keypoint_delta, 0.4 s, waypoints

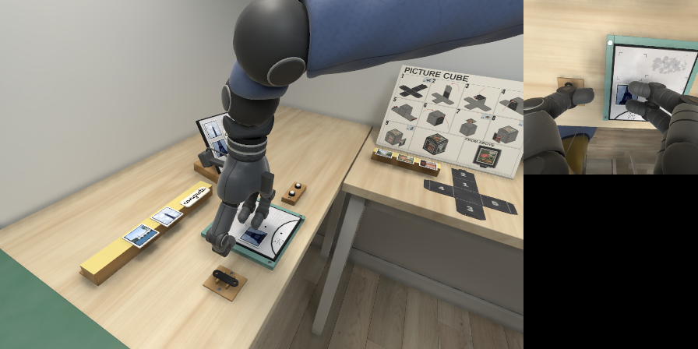R -17 372 386, -3 100 4, 47 -2 88, 47, tips 0 -36 159, 15 34 161, -15 34 161. Base. Camera 415, 4 52 85, 100 -7 0

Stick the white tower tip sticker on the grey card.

R447474499456492540453487532t500500500i500500499m500500499 B500500500
